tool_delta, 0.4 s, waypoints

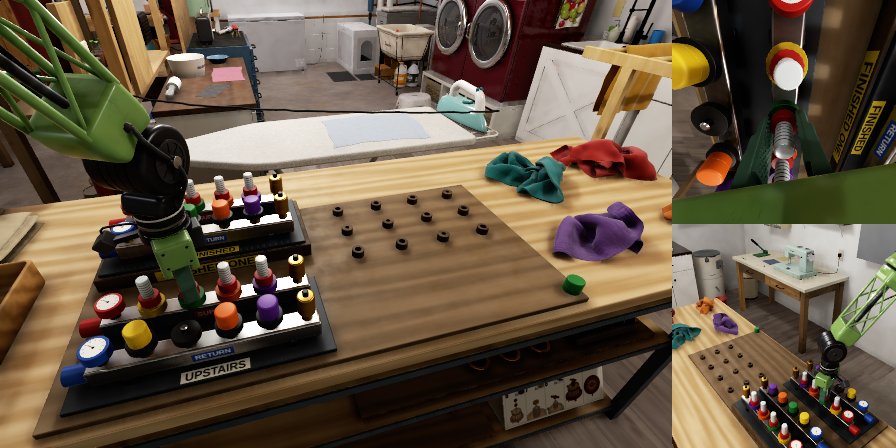R -240 430 402, 1 100 1, -53 0 85, 29. Base. Camera 1367, 0 59 81, 100 0 0

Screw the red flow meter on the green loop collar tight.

R499500499502499576490 B500500500
